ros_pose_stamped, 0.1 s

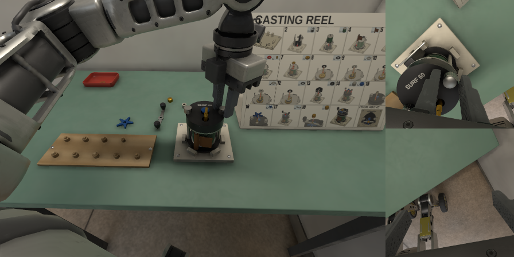R 400 -357 1075, 0 0 -100, 0 -100 0, 110. L 409 74 975, 0 0 -100, -55 -83 0, 26. Base. Head 22 45. Camera 115 30 1201, 65 26 -71, 37 -93 0
right_pose: {position: {x: 0.4002, y: -0.3568, z: 1.0752}, orientation: {x: 1.000, y: 0.000, z: 0.000, w: 0.000}}
right_gripper: {position: 0.1100}
left_pose: {position: {x: 0.4089, y: 0.0742, z: 0.9752}, orientation: {x: 0.957, y: -0.289, z: 0.001, w: 0.001}}
left_gripper: {position: 0.0260}
base: {forward: 0.0000, left: 0.0000, turn_left: 0.000}
head: {pan: 0.379, tilt: 0.790}

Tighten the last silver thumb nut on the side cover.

right_pose: {position: {x: 0.4001, y: -0.3568, z: 1.0751}, orientation: {x: 1.000, y: 0.000, z: 0.000, w: 0.000}}
left_pose: {position: {x: 0.4089, y: 0.0742, z: 0.9751}, orientation: {x: 0.999, y: -0.040, z: 0.001, w: 0.001}}
base: {forward: -0.0002, left: 0.0000, turn_left: 0.000}
